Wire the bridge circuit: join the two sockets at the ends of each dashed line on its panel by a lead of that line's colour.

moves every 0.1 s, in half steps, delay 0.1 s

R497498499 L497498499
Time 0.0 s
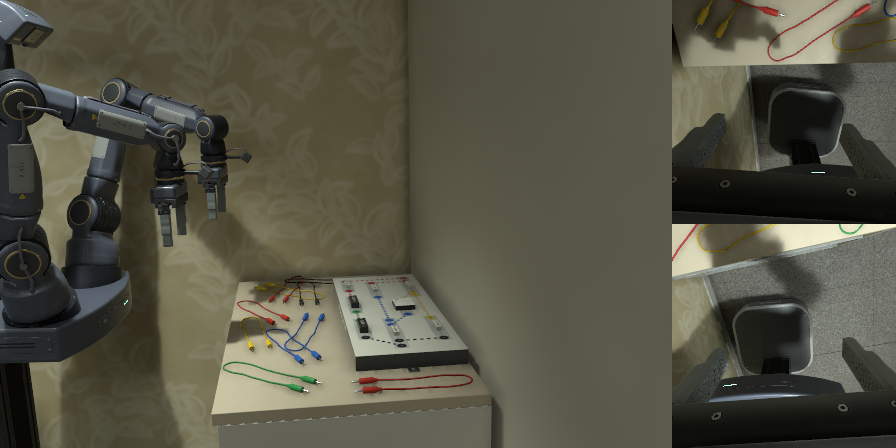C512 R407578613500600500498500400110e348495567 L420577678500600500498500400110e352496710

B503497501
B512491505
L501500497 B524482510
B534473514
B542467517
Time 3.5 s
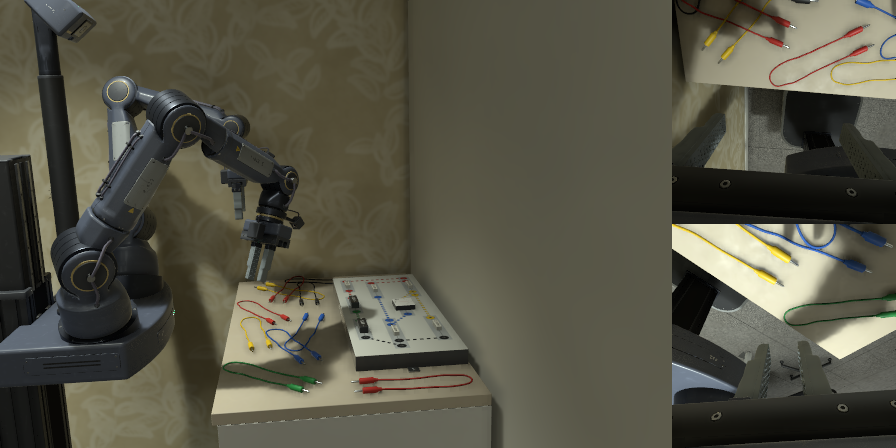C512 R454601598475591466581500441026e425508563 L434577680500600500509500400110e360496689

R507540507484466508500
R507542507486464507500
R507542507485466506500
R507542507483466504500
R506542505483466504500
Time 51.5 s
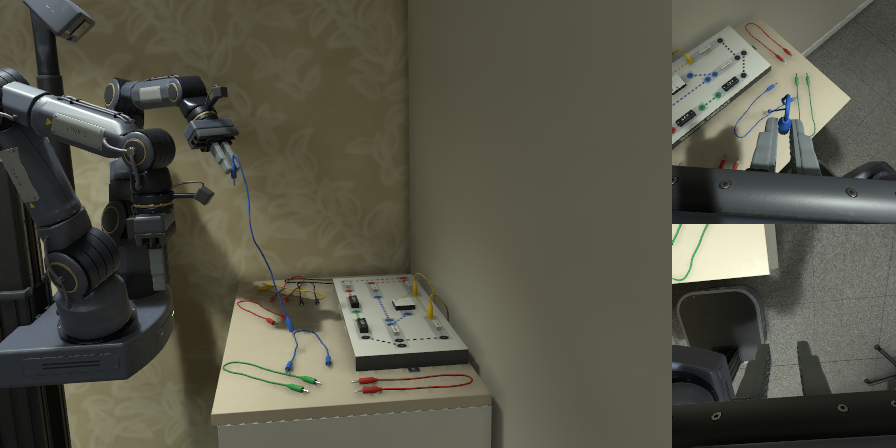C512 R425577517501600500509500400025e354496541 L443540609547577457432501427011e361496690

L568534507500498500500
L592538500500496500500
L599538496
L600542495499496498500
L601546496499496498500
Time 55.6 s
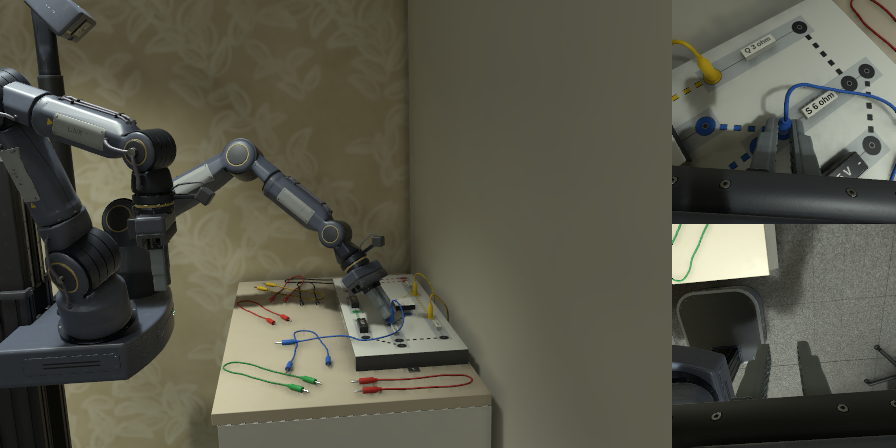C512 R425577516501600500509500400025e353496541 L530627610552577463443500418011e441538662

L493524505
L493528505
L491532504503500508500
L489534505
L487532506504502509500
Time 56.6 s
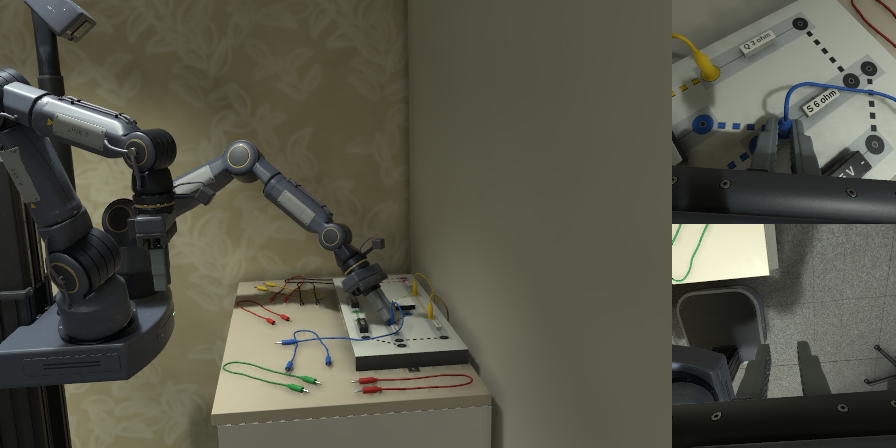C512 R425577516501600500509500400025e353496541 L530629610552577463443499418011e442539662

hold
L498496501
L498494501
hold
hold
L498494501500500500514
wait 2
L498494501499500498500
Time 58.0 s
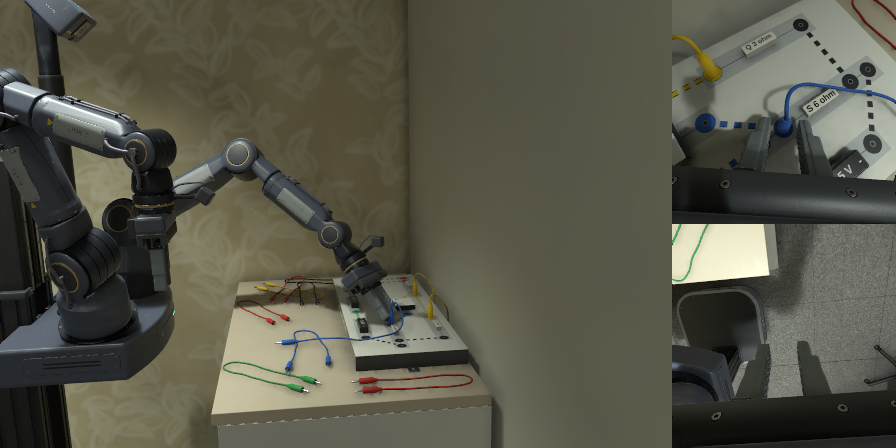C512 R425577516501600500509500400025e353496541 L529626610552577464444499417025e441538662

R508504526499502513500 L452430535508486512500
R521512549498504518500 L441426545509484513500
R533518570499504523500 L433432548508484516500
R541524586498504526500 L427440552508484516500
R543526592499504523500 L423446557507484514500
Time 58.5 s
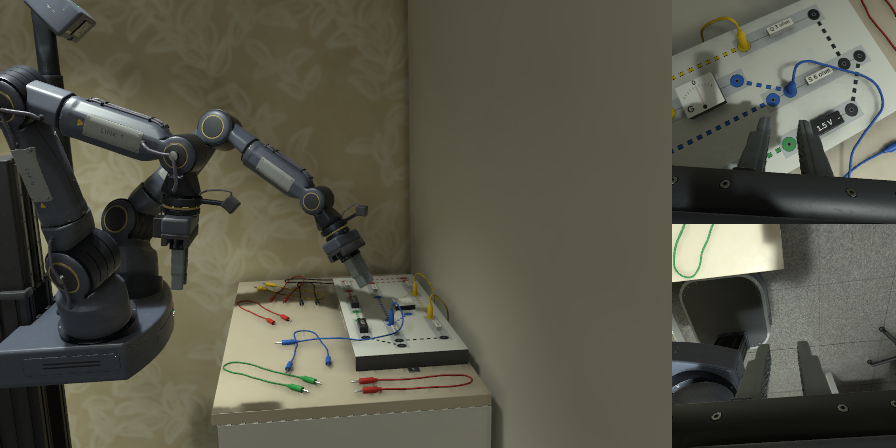C512 R431580528486599499506500400025e363495536 L515609620547585476455500411025e428519660

R543528592499502520500 L420452560506484515500
R543528592499502520500 L416456562507484517500
R542530590500504522500 L415462563507484517500
R542532590501504519500 L415466563506484515500
R542532590501504519500 L414468566506484515500
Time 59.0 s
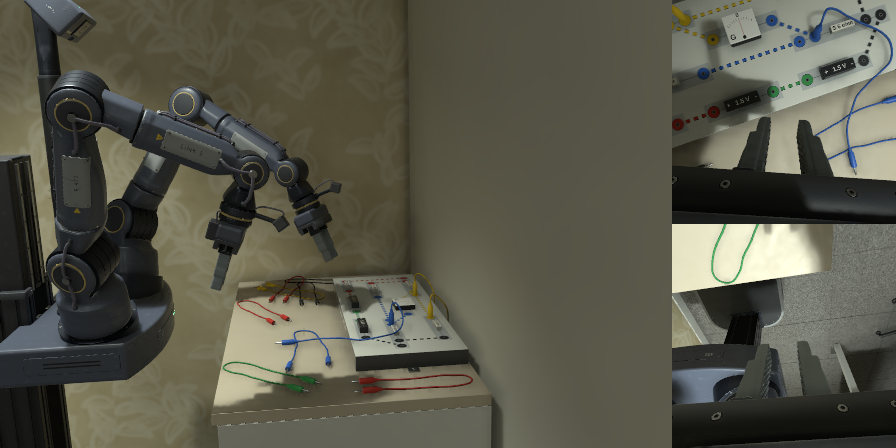C512 R443588552466594498504499400025e393499529 L494597636538592487469500405025e410504665

R542532590501504519500 L414470566504484517500
R543536587501504519500 L411472565504484517500
R541536586501502519500 L413476564504486517500
R541538586501502519500 L411476565504484517500
R541542586501504519500 L411474565504484517500
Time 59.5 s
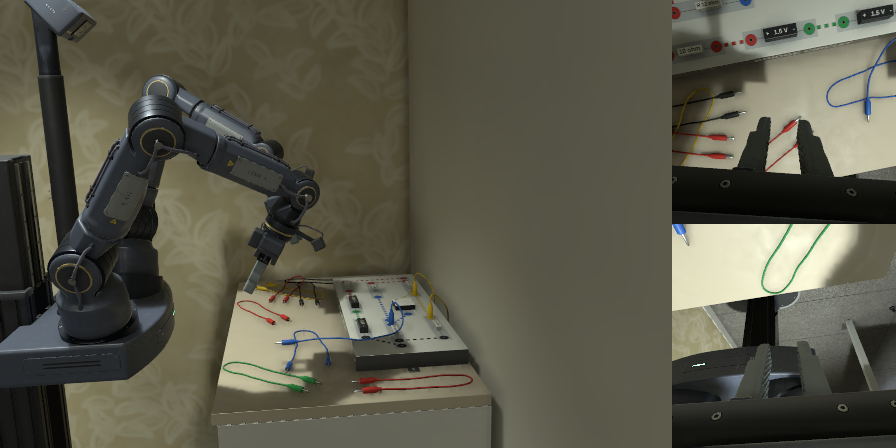C512 R454598575450586499501500400025e423510536 L472590653526596495483499402025e392496673

R540544584502504521500 L411474565502484518500
R539548582502504521500 L411476565502484518500
R537552579500504522500 L412476567504484519500
R535558573500504522500 L415472563501484519500
R529560560502502521500 L420470557501484519500
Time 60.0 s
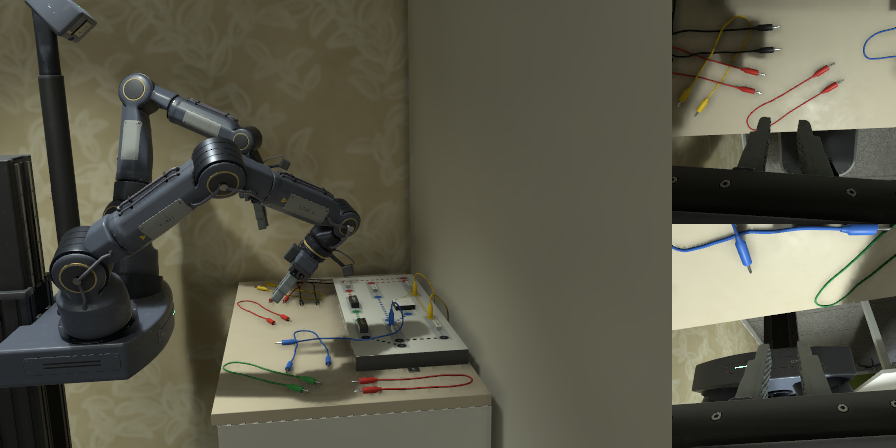C512 R465611597433574501498499400025e446531552 L449583670512599499498500400025e373495684

R520556540502502518500 L432474549501486516500
R511546524502502513500 L447478536501488512500
R507532510501502509500 L464482525501492509500
R501516502501502504500 L479488512502496506500
L491494504
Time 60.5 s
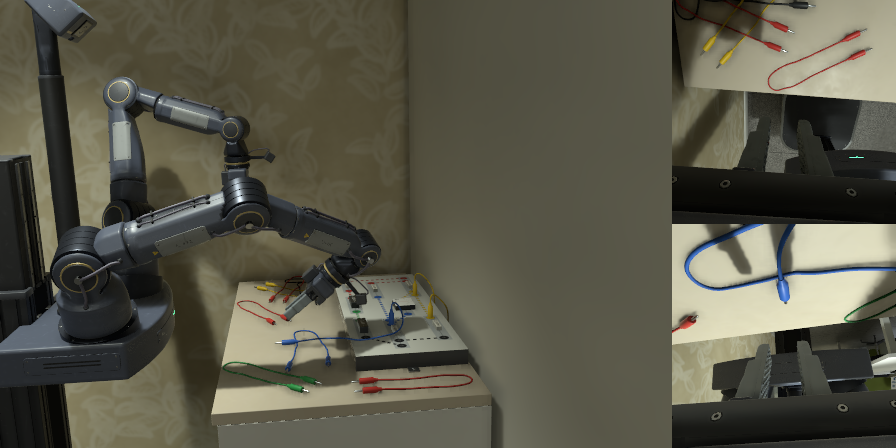C512 R470623606424565503496500400025e455551564 L435578680501600500508500400025e360497690

hold
hold
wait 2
L498500497
R498498497
hold
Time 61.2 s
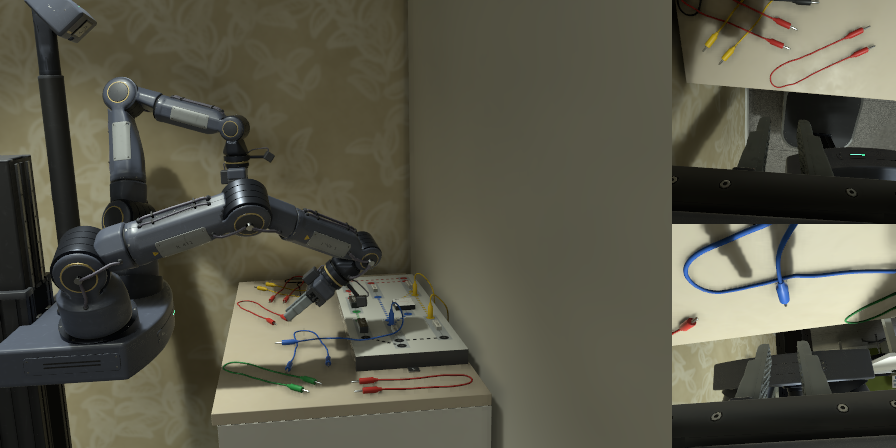C512 R470623605424564503496500400025e455552564 L435577680500600500509500400025e360497690

L499498498
hold
hold
R498534497500496500500
R498566494500494500500
R497572495500494500500
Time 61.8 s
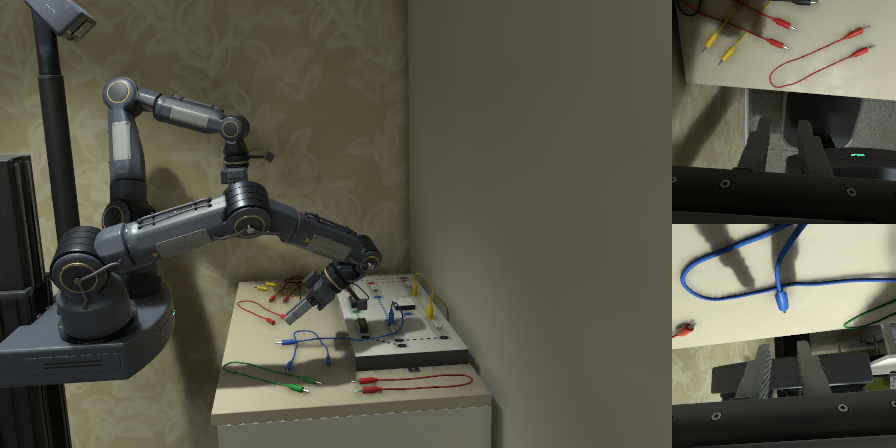C512 R470628605423564502497500400025e456553565 L435577680500600500509500400025e360497690

R498552497500494500500e507542507
R497536499
R499524498
R499512498
hold
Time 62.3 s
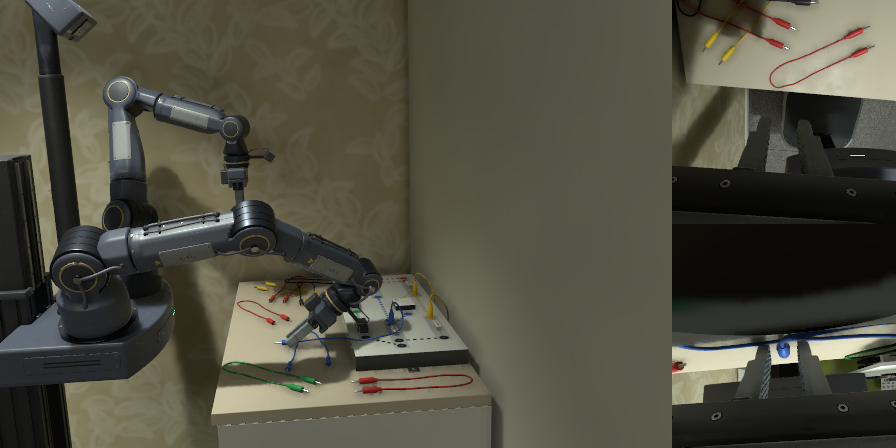C512 R470639605423564499501500400025e458563567 L435577680500600500509500400025e360496690

hold
hold
R499504498501500497475
hold
hold
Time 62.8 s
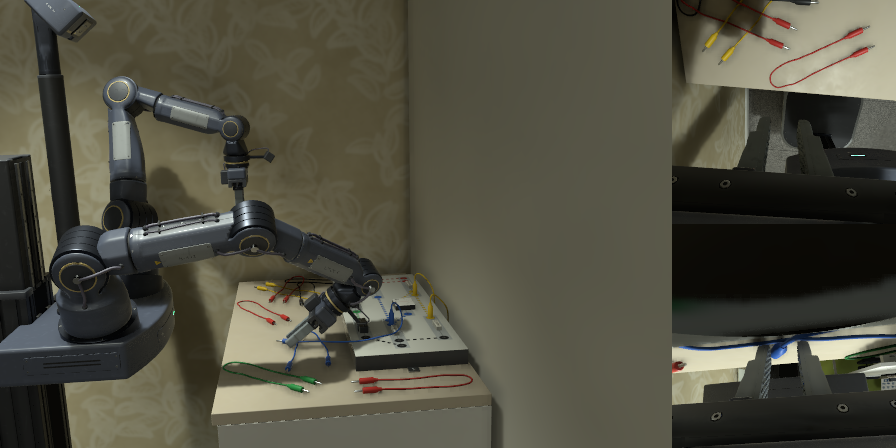C512 R470639604423564500501500400023e458563567 L435577680500600500509500400025e360496690

R497504499500500500500
R497498499
R498476501500498493500
R501448502500496483500
R509418503502496474500
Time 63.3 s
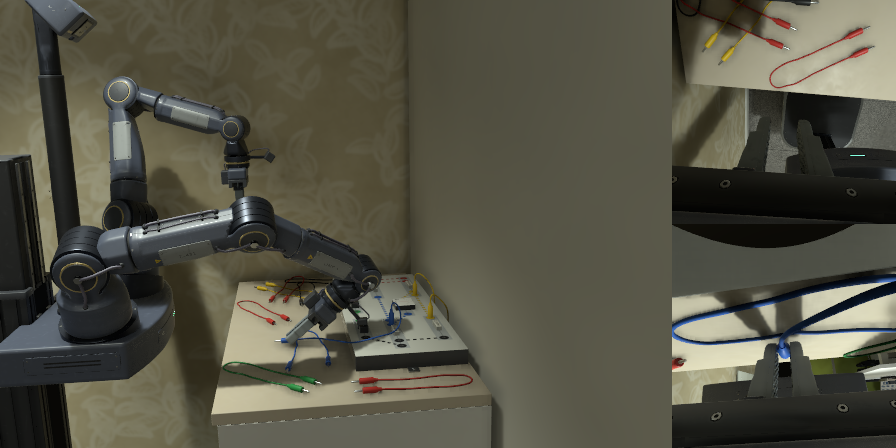C512 R470636605425567499502500400011e457561566 L435577680500600500509500400025e360496690

R518400505501496470500
R531396506500496468500
R542398508502494467500
R556404511501494466500
R565412514502494464500
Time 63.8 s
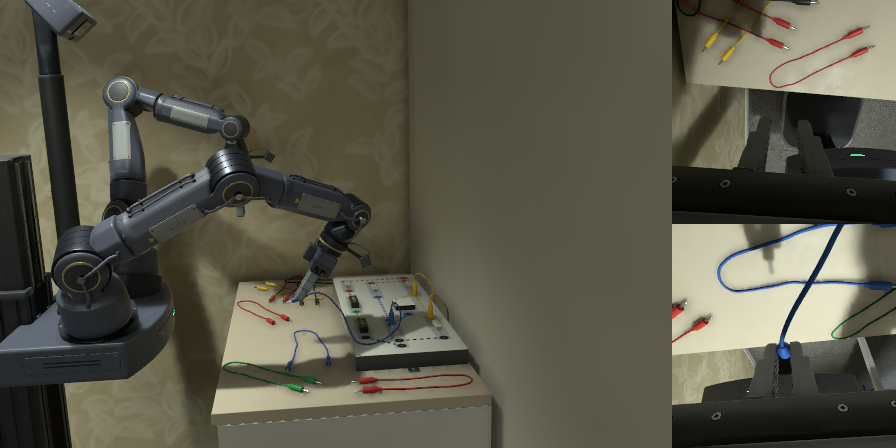C512 R478610606448585497506500400011e450537564 L435577680500600500509500400025e360496690

R576418516503494462500
R584428517503494462500
R594438518503494462500
R597452518505492461500
R602464522505492458500
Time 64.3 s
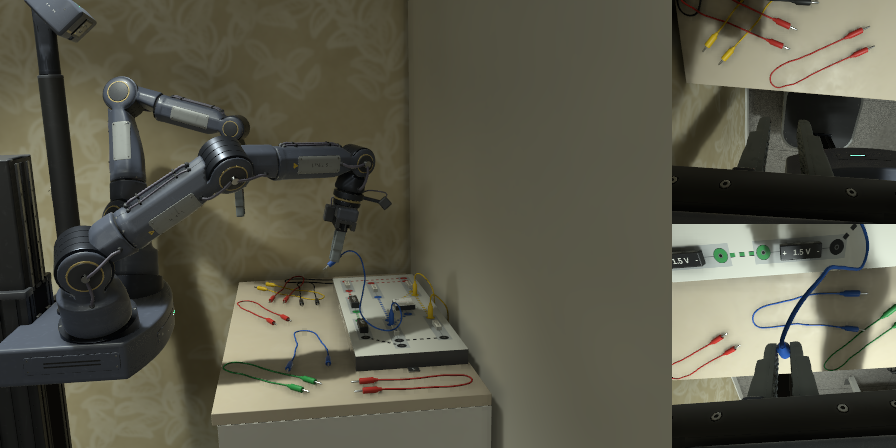C512 R501591611479598498512500401011e446531571 L435577680500600500509500400025e360496690

R601478523505494461500
R601494523505494461500
R599508524506494459500
R591524523506494459500
R582540524508494458500
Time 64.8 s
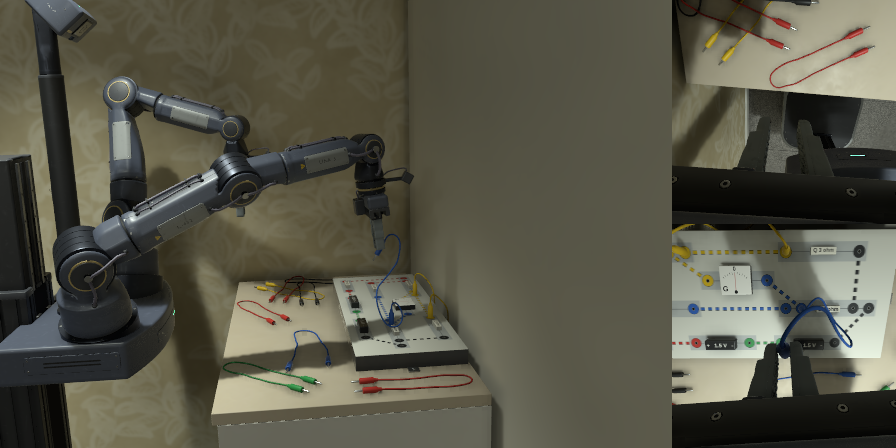C512 R527588618515599502517500402011e448540582 L435577680500600500509500400025e360496690

R572560524509492460500
R556574522509492460500e506496467
R538590520509494460500
R518600519510494462500
R502588513509494470500
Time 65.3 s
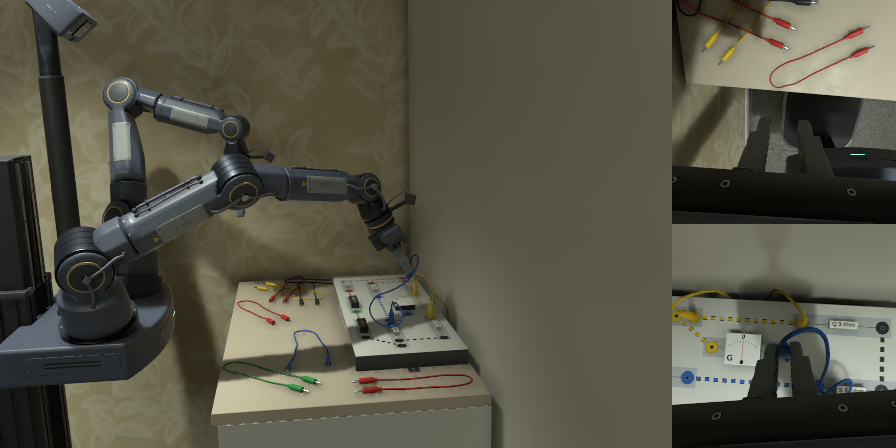C512 R543607624549587511523499403011e449541577 L435577680500600500509500400025e360497690

R490576510508496476500
R486554505506496484500
R487536502503498491500
R493516500
hold
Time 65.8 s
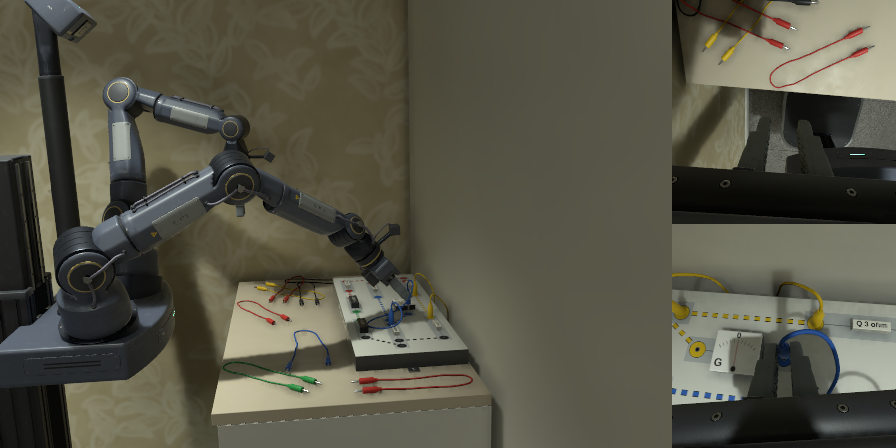C512 R541622626562577516526500403011e448538578 L435577680500600500509500400025e360497690

R498500497
hold
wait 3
R497500499
R497502499
R497506499
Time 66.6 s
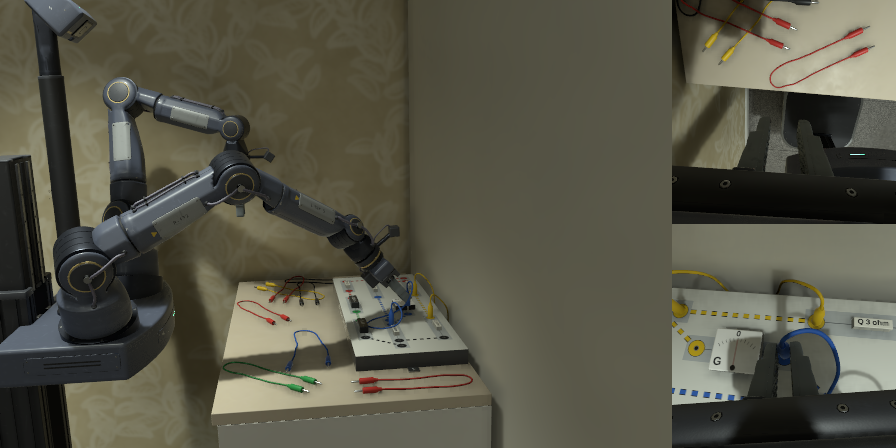C512 R541622626562577516526500403011e448539579 L435577680500600500509500400025e360497690

R497508499
R499510498
R499510498
R498512497
R498512497
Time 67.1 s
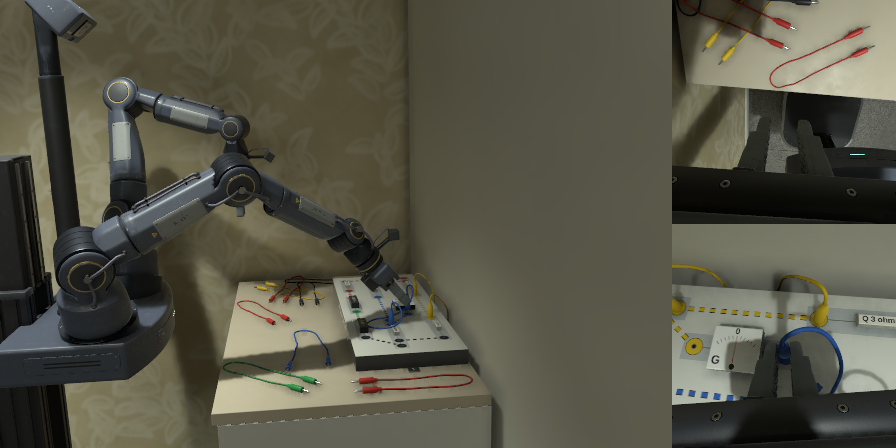C512 R541625627562577517526500403011e448540580 L435577680500600500509500400025e360497690

R497514495
R495516493499500503500
R495516493498500504500
R494518492
R493522493498502504500
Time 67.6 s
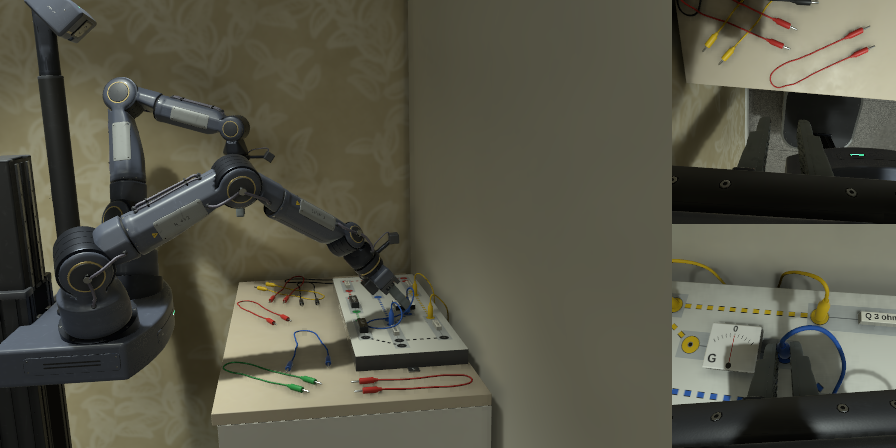C512 R541627627562576517527500404011e449541580 L435577680500600500509500400025e360497690

R493526493
R493530493497502507500
R493534493
R492532491496500508500
R490536490
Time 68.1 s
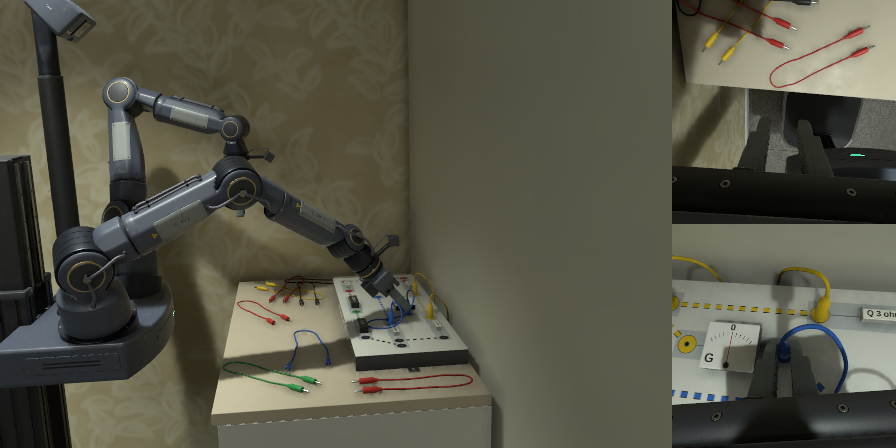C512 R541628627562576517526500403011e449542581 L435577680500600500509500400025e360497690

R488538489497502509500
R499500498500500500500
hold
hold
R501498497
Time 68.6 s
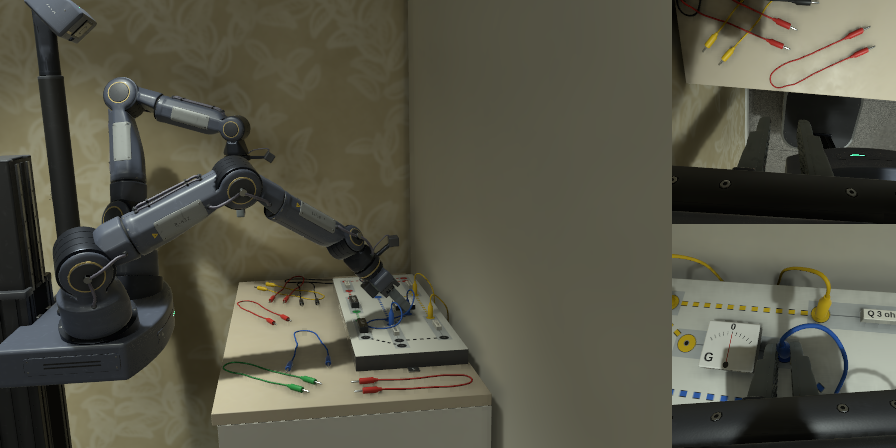C512 R541628627562576517527500404011e449542581 L435578680500600500509500400025e360497690

hold
R501496497
R499494498
hold
hold
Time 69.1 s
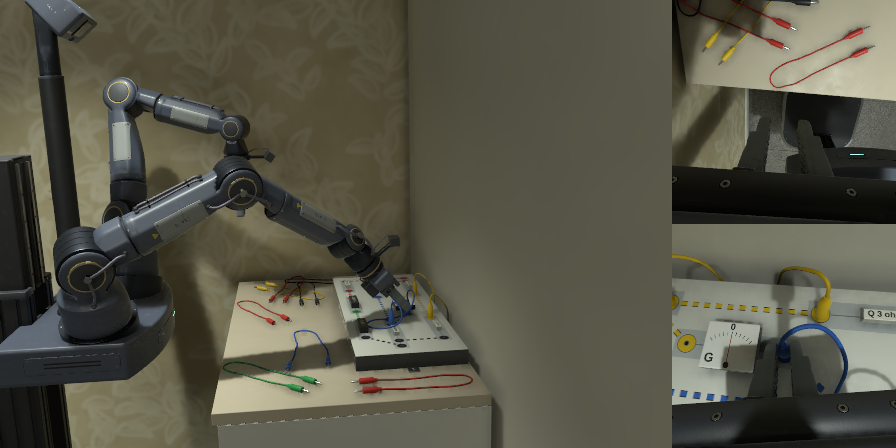C512 R541628627562577517527500404011e449542580 L435577680500600500509500400025e360497690

R499494498500500500514
hold
hold
hold
hold
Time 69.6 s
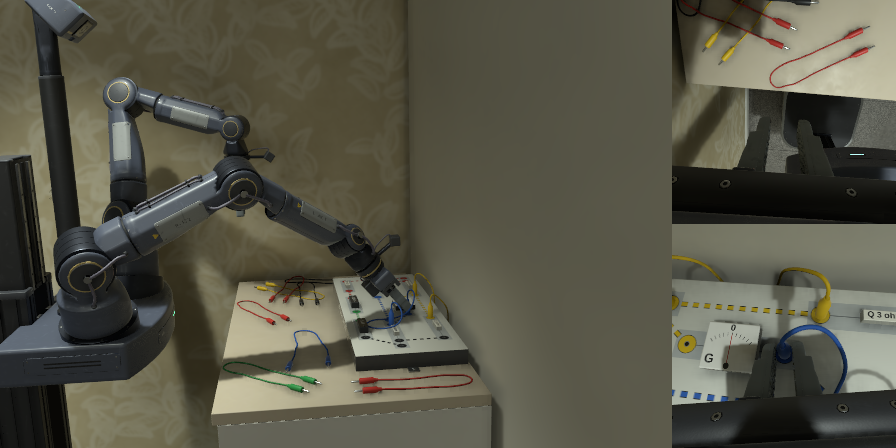C512 R542628627562577517526500404022e449542580 L435577680500600500509500400025e360497690

hold
R496496498
R486476493499502503500
R471454486499502506500 L497500499
R450436473497504509500 L498502504500506507500
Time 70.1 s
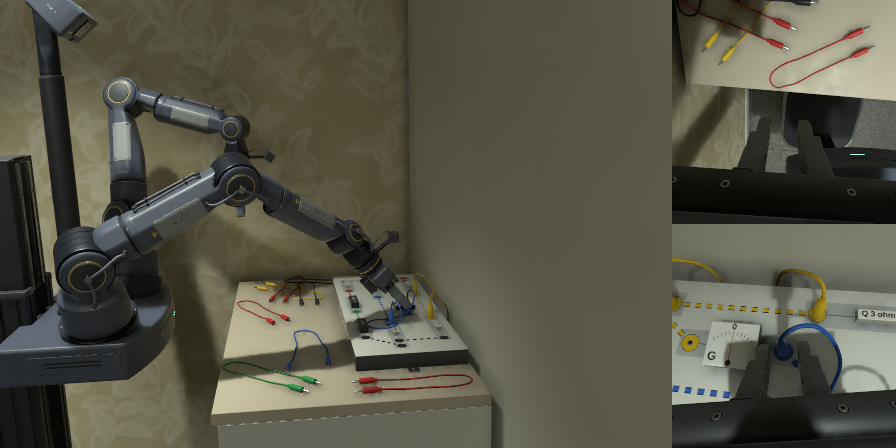C512 R540624626561578516526500403025e448540580 L435577680500600500509500400025e360497690

R436430459497504514500 L501508512500512514500
R431434448496504515500 L506522527499518520500
R427442439496504515500 L511534541500522524500
R422450435497504514500 L512542550502524528500
R418454430497504514500 L514550556505524528500
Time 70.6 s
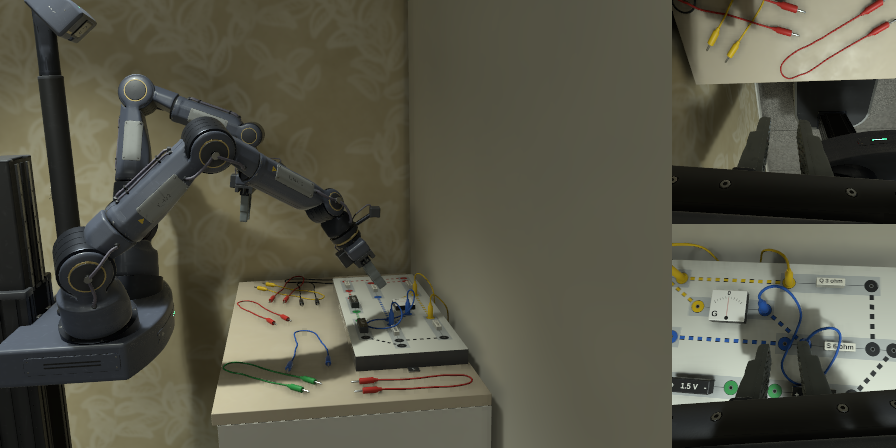C512 R523608614552584512523500403025e438521569 L437583687484599501494500400025e371495686

R419462427497504514500 L513554559504524527500
R419464424497502514500 L514558560505524525500
R419468424497502514500 L515560558508524526500
R419470424497504514500 L515562558510524525500
R420474421497504514500 L515564558510524525500
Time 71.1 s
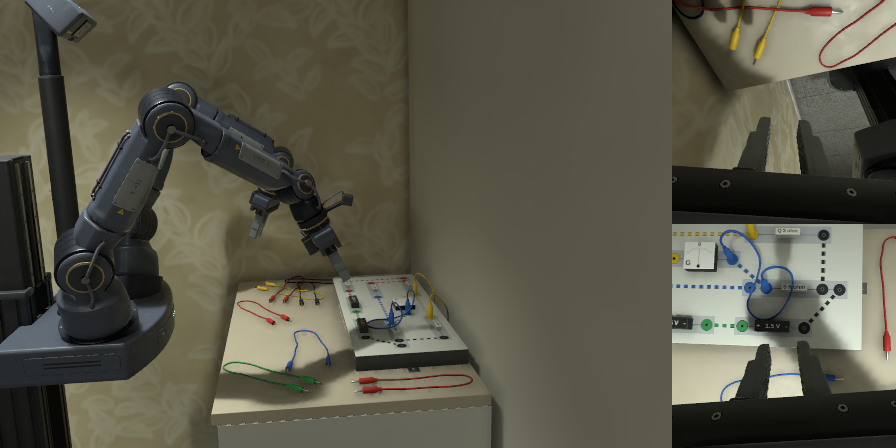C512 R502598595543590509520500402025e423507553 L441599703460591511472500404025e398500681

R420476421497504514500 L514566556510524525500
R420478421497504514500 L514566549511524524500
R419478420497504514500 L513570547514524524500
R419480420496502512500 L513570540516524523500
R420482419496502512500 L511572534515524521500
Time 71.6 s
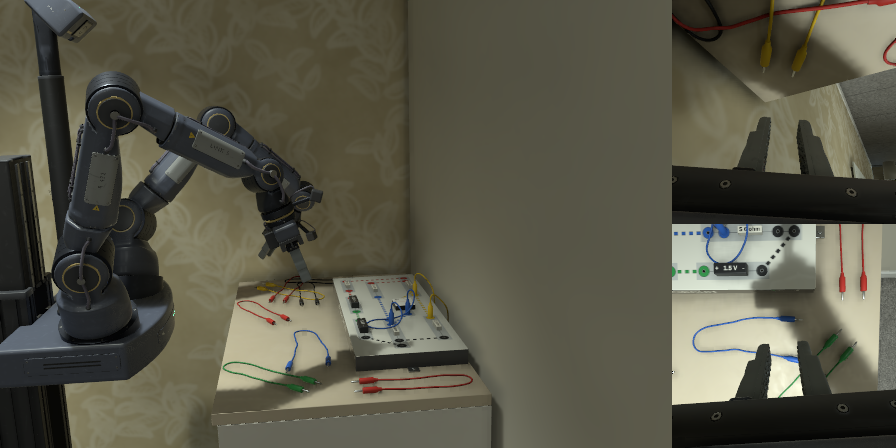C512 R481592574532594506517500401025e404499539 L445617717444577530452500412025e422515679

R420482419497504514500 L507564524512522518500
R422482420499504513500 L503550515510518515500
R419482420499504513500 L502534506510512510500
R420482421497504514500 L499522503506508505500
R422482420497504514500 L500510500
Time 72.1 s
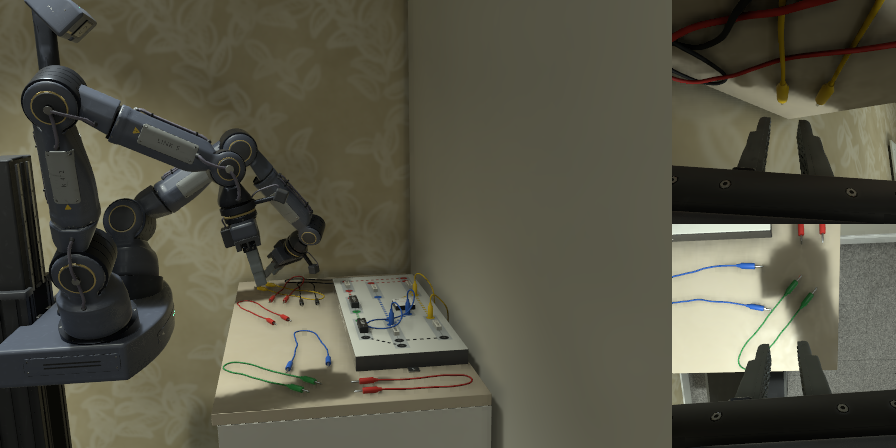C512 R461587553522597503514500401025e382496531 L446631721440565547439500421025e436531675

R420482419497504514500
R422480420497504514500
R423480422497502514500
R423478422499502513500
R424476424499504513500
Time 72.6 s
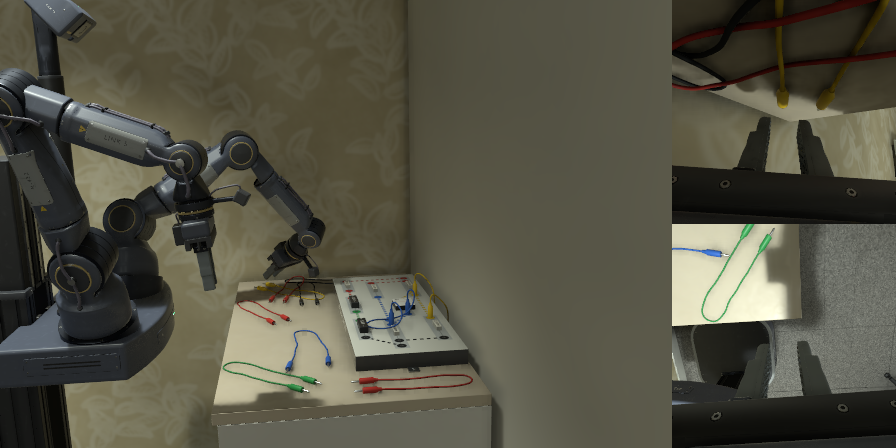C512 R440583532510599501511500401025e362497532 L447632721440565547438500422025e437532674

R433478434497504514500
R446480445498504511500
R461484461498502508500
R474488476
R487494487498500504500
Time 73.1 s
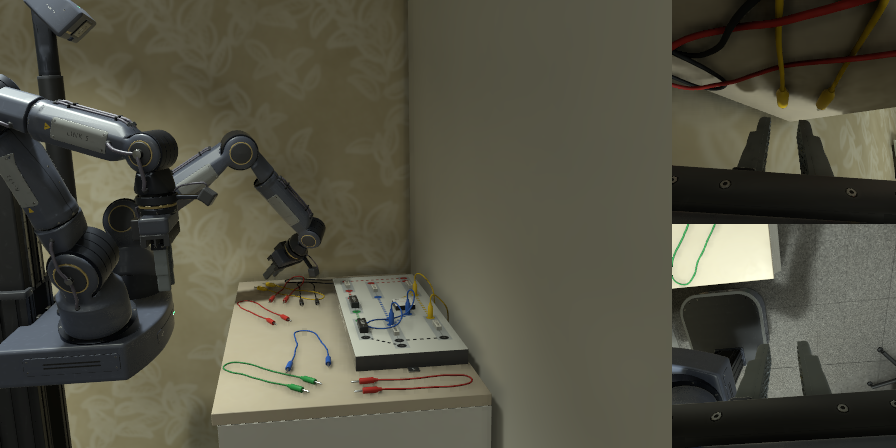C512 R426578518502600501509500400025e352498534 L447632721440565547438500422025e437532674

hold
hold
hold
hold
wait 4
L499510503500496500500
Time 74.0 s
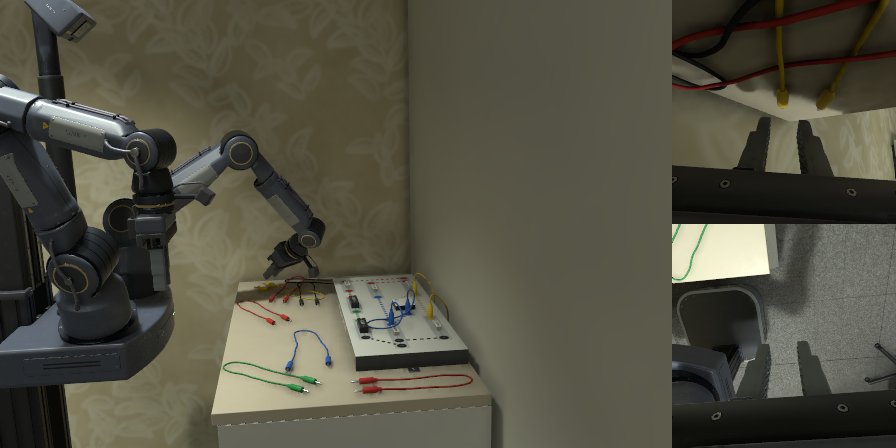C512 R425577517500600500509500400025e351498535 L447632721440565547438500422025e437532674

L501522504501494502500
L501530504501494502500
L499528503500494500500
L498522501
L497514499500498500500
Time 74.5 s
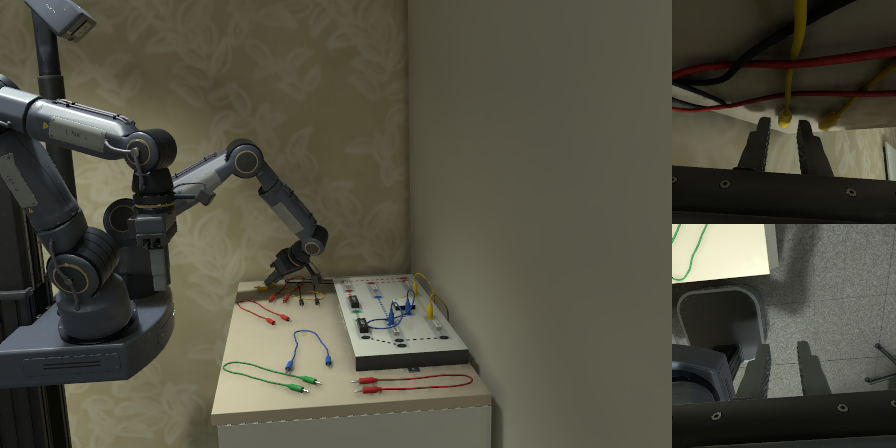C512 R425577517500600500509500400025e351498535 L447638722437564545442500419025e440538676

hold
R498500501
hold
hold
L498502501499500498475
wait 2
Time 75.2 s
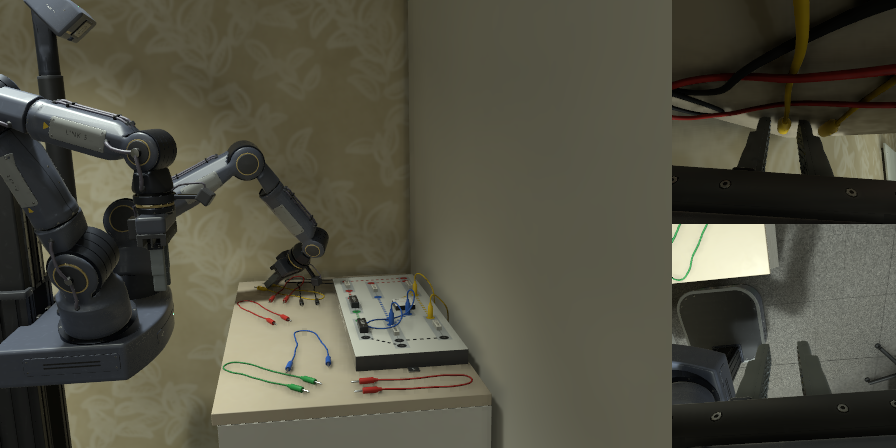C512 R425577517500600500509500400025e351498535 L447639722437564544442500418025e440539676

hold
hold
hold
L497498499
L492478491499494496500
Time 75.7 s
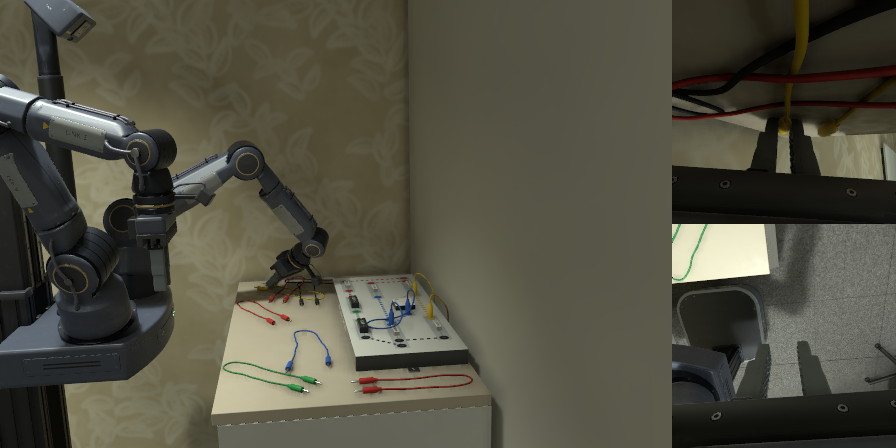C512 R425577517500600500509500400025e351498535 L447639722437564544442500418010e440539676

L482456481497486492500
L471448464494480492500
L459454450493476490500
L449464433494472487500
L446476418493470486500
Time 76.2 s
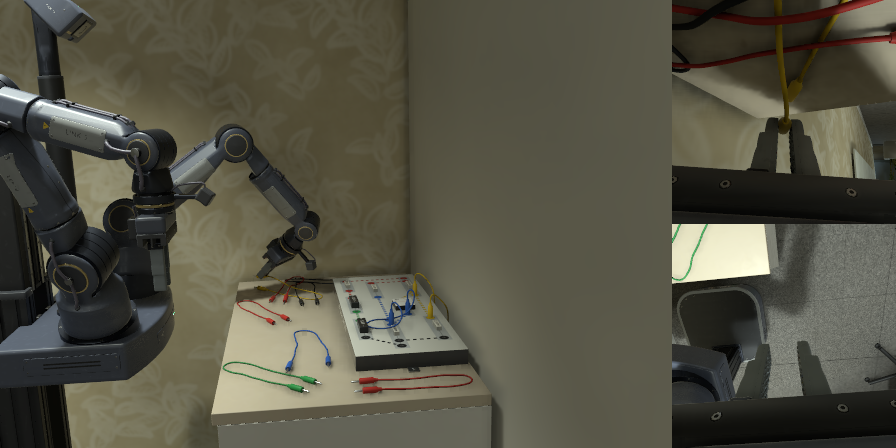C512 R425577517500600500509500400025e351498535 L440629713437571532456501410010e433528676

L454486408493468486500
L466488400494466485500e466458482
L482488399495468486500
L493488394496468483500
L503490394496468483500
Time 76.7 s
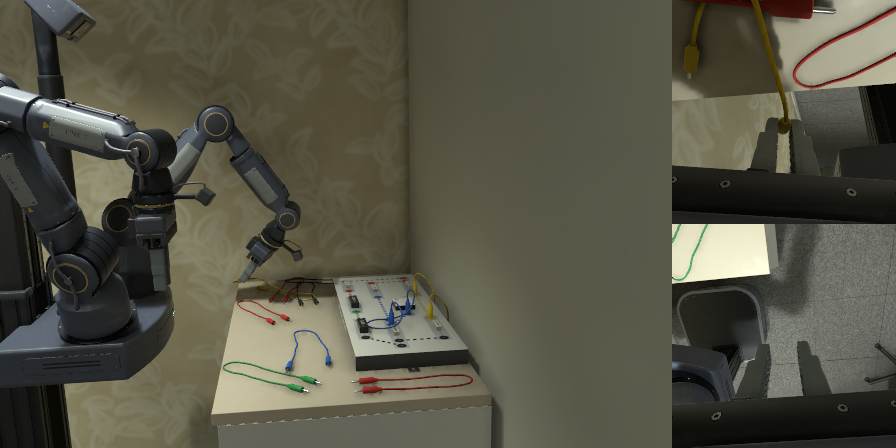C512 R425577517500600500509500400025e352498535 L431625687441580510484501401010e423515673

L512490397498468482500
L524488397499468484500
L532488401500468483500
L543486403500468483500
L552482409500468483500
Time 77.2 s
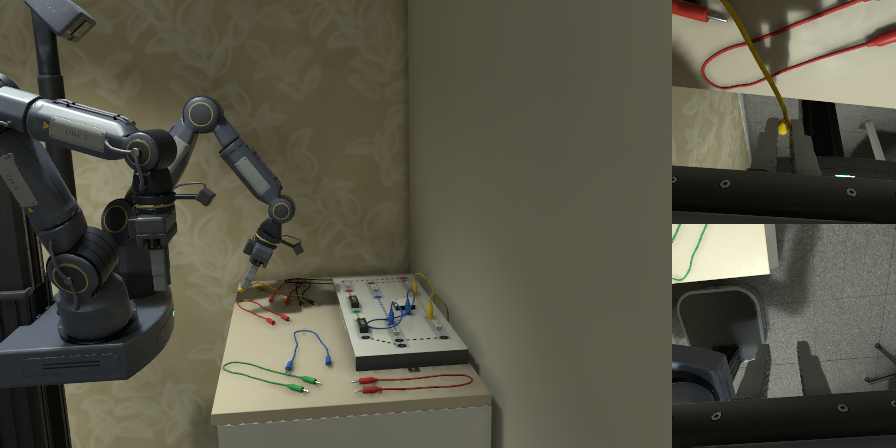C512 R425577517500600500509500400025e352498535 L437623660454589495513501401011e417509666

L561480415503468483500
L564478423503470483500
L557484435503476486500
L548490446502480489500
L532496466501488494500
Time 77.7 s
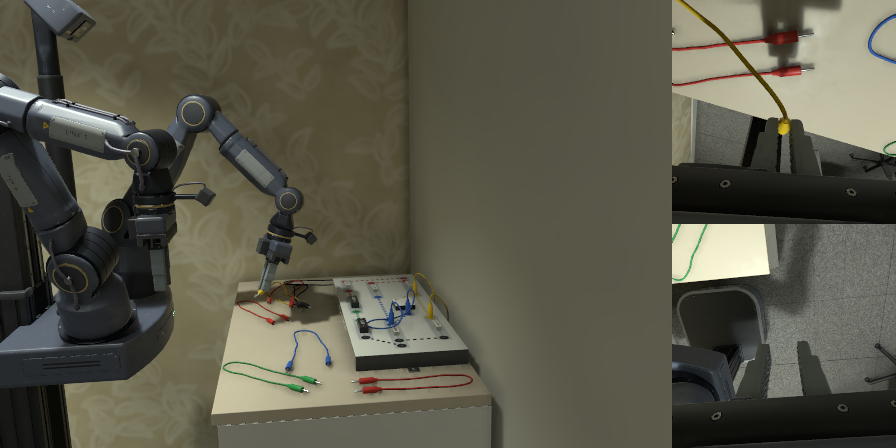C512 R425577517500600500509500400025e352498534 L453618639469594487538500408011e416508658

L520498479501496497500
R497498502 L508498490
L501498497
hold
hold
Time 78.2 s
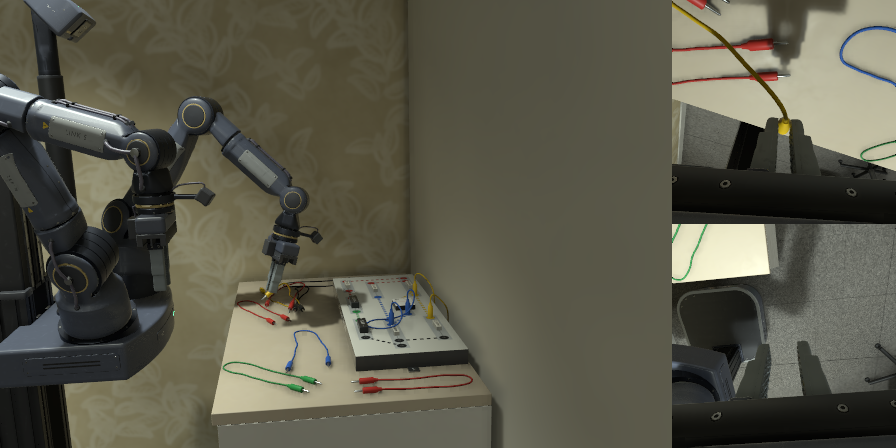C512 R425577517500600500509500400025e351498535 L457618635471595487542500409011e418509654

hold
hold
L498500504
hold
L498498504
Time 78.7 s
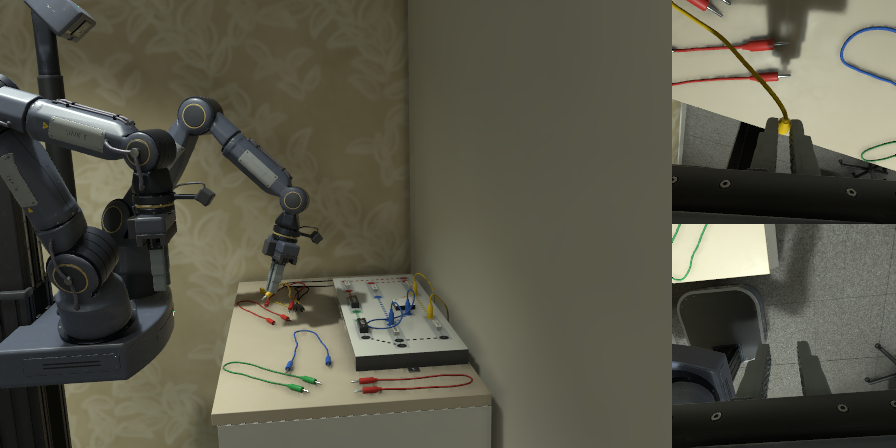C512 R425577517500600500509500400025e351498535 L457618635471595487542500409011e418509654

hold
hold
L498486501503506493500
L498470504506512484500
L496454512509516477500
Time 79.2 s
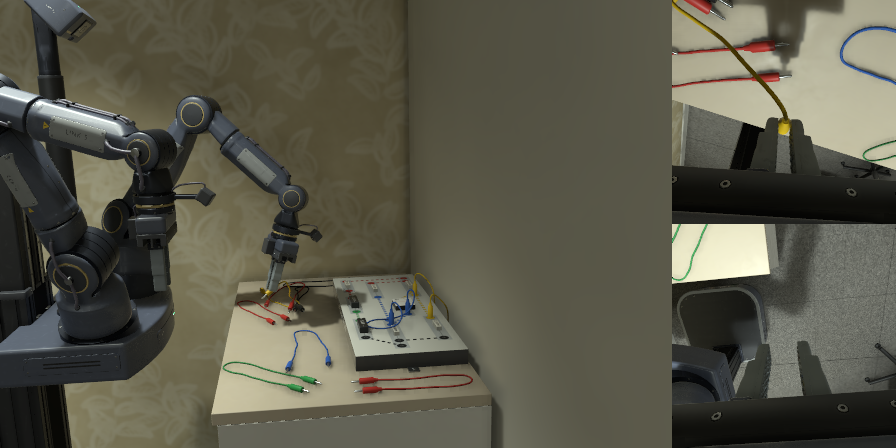C512 R425577517500600500509500400025e351498535 L457616636474596489539500408011e417508655

L497446521510520472500e432458503
L500446529510522469500e429460512
L499448534510522469500
L499452542507522468500
L500454546506522469500
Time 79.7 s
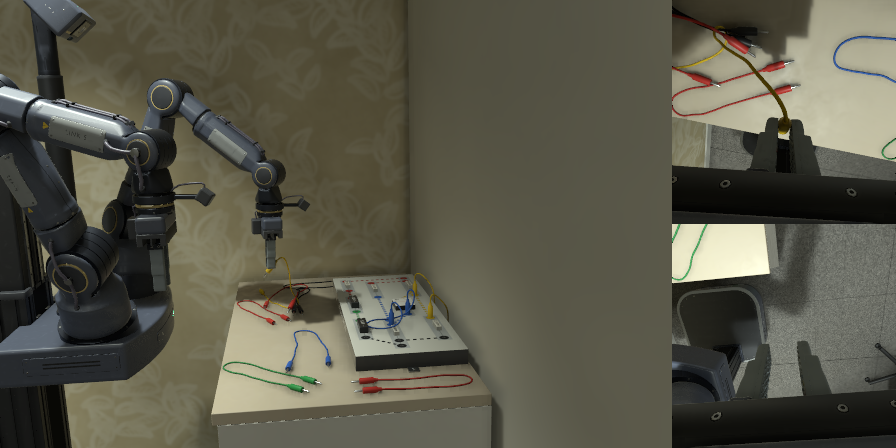C512 R425577517500600500509500400025e351498535 L457603642499600500521500402011e399498658

L499456549505520468500
L499456549503520469500
L498456550502522467500
L498456550502522467500
L497458548500520468500
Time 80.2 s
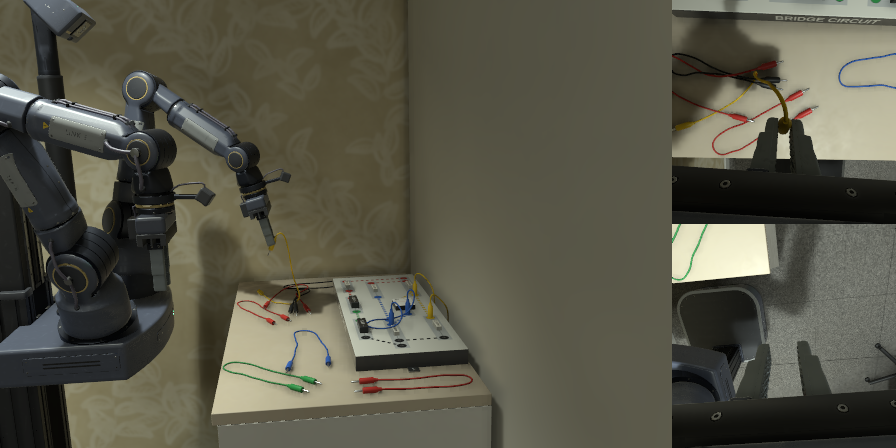C512 R425577517500600500509500400025e352498535 L457591655529596500501500400011e379493673

L496460544499520470500
L495466532498518475500
L497472521496514481500
L498476518498512482500
L498478518499510484500
